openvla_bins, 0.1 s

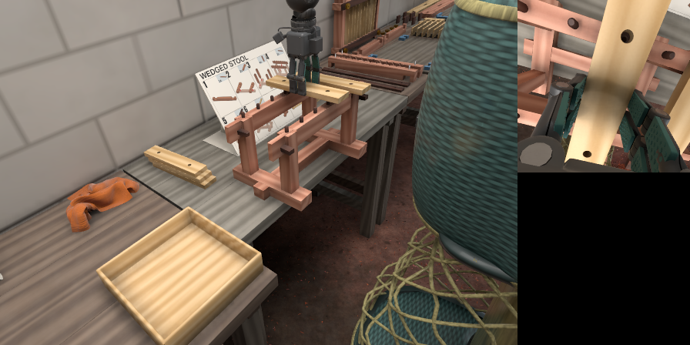R 128 -247 966, 10 80 59, 67 -49 56, 51. Base. Camera 1438, -10 -80 -59

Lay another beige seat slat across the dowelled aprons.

128 129 129 128 128 128 95 128 128 128
